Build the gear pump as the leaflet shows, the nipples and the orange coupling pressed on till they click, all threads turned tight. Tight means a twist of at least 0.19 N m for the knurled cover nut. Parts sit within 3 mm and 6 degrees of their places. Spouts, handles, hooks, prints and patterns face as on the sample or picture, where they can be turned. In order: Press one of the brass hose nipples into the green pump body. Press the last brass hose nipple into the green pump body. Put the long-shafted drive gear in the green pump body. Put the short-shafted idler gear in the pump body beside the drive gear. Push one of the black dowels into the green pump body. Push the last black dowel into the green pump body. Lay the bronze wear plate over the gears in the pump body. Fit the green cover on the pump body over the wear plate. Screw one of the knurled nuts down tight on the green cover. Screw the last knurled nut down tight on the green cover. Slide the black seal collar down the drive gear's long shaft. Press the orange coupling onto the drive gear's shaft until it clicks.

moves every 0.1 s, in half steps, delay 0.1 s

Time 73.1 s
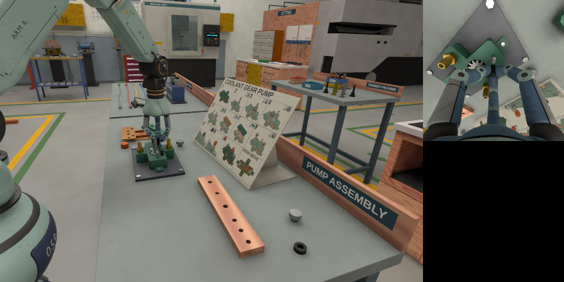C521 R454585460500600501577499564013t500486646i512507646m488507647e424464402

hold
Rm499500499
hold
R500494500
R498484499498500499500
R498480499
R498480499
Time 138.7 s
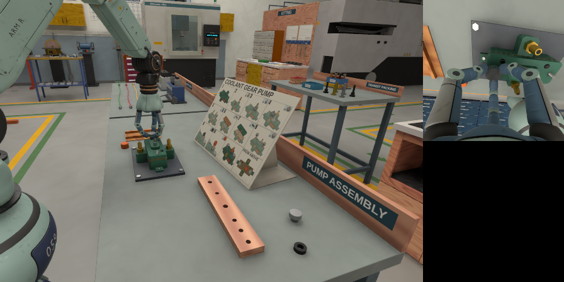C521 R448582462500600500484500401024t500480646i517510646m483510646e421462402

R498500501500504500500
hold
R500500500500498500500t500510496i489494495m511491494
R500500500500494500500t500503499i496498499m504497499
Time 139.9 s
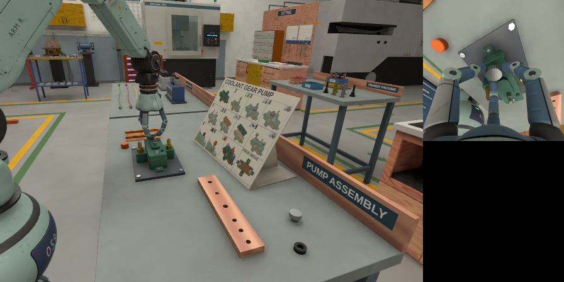C521 R448582462501600500585500447034t500475647i521513647m479513646e421462402

R500500500499382502500i501500500
R500500500500382500500
R500500500502380501500
R500500500500380500500
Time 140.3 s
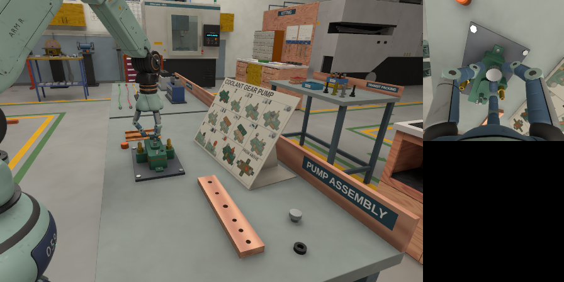C521 R447582462500600501590500543035t500474647i522513647m478513647e421462402

R500500500500382500500
R500500500500380500500
R500500500500382500500
R500500500500382500500
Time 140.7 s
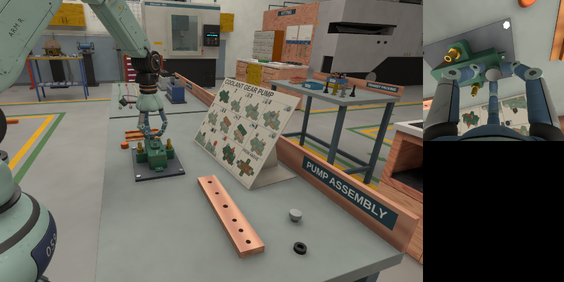C521 R448581462500600501534499594035t500474647i522513647m478513647e421462401

R500500500500382500500
R500500500500382500500
R500500500500380500500
R500500500500382500500
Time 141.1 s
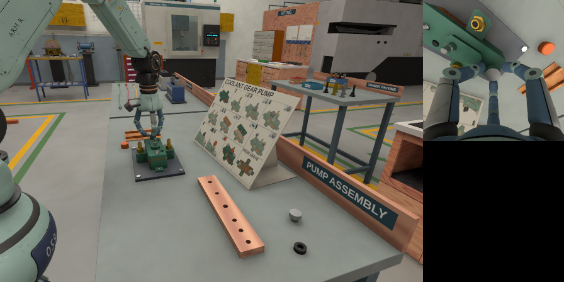C521 R448581462500600501439499579035t500474647i522513647m478513647e421462401

R500500500500380500500
R500500500500380500500
R500500500500382500500
R500500500500380500500
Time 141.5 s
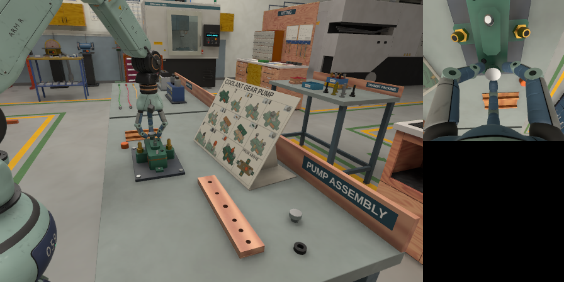C521 R448581462500600501401500513035t500474647i522513647m478513647e421462402

R500500500500378500500
R500500500500382500500
R500500500500390500500
R500500500500428500500
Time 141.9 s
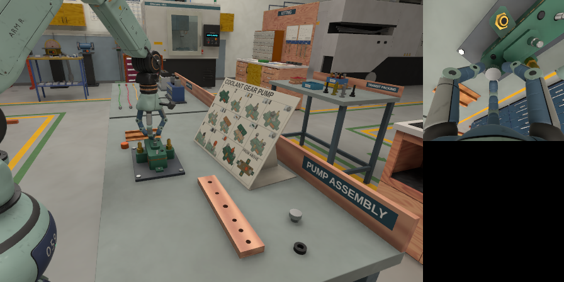C521 R448582462500600500435500424035t500474647i522513647m478513647e421462402

hold
hold
hold
R500500500500504500500t500506500i496498500m504498500
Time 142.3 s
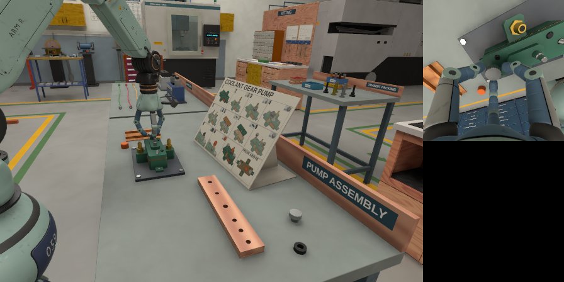C521 R448582462500600500443500418035t500474647i522513647m478513647e421462402

R500500500500516500500
R502500501500552500500i496498500m504498500
R500500500500590500500t500500499i495497500m504497500
R500500500500606500500t500500499i499500500m502499500
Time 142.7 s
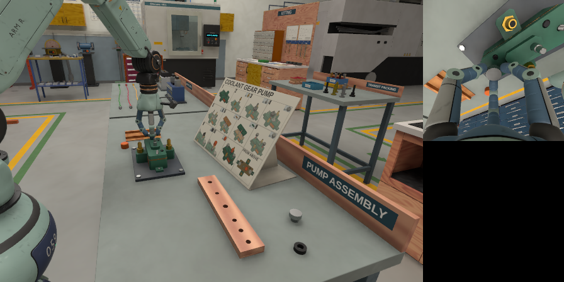C521 R448582462500600500417500444028t500478647i519511647m482511647e421462402

R500500500501612498500t500507497i493497497m506496497
R500500500500612500500t500513496i488494494m511493494
R500500500500610500500t500516494i483491491m516489491
R500500500500612500500m515489491
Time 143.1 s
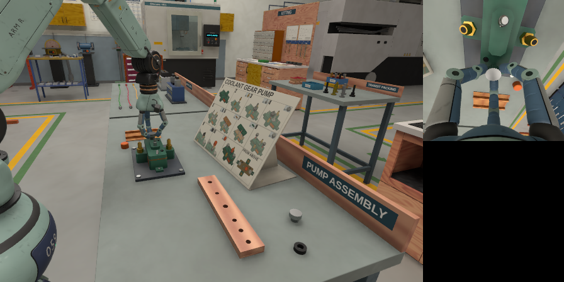C521 R448582462500600501401500513025t500480646i518510646m483511647e421462402

R498500499500612500500t500513494
R498500499500610500500
R499500502500608500500m515488491
R500500500500610500500
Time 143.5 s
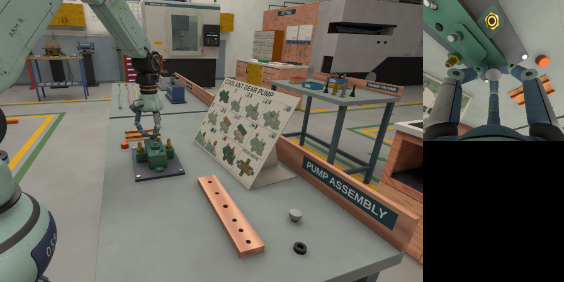C521 R448582462500600501444500583024t500480646i517510646m483511646e421462402

R500500500499610502500
R500500500499612502500
R500500500500610500500
R498500499500610500500
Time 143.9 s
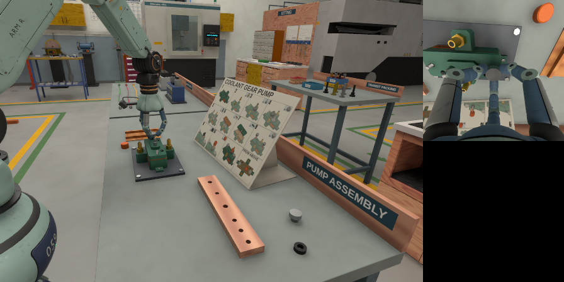C521 R448582462500600500523500597024t500480646i517510646m483511646e421462402

R498500499500610500500
R500500500500610500500
R500498500500612500500
R500498500500610500500i485491492m514487491
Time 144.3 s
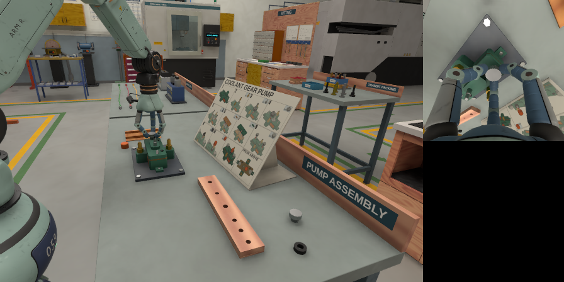C521 R448582462500600500587500549024t500480646i517510646m483511646e421462402

R498500499500612500500
R498500499500610500500
R498498499500610500500
R498500499500610500500
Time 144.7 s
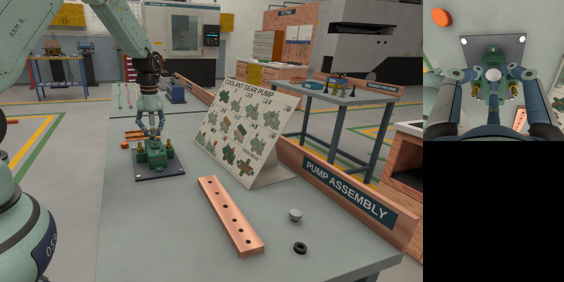C521 R448582462500600501595500468024t500480646i517510646m483511646e421462402

R498500499498610499500
R498498499498610499500
R498500501500610500500
R498500499501612498500
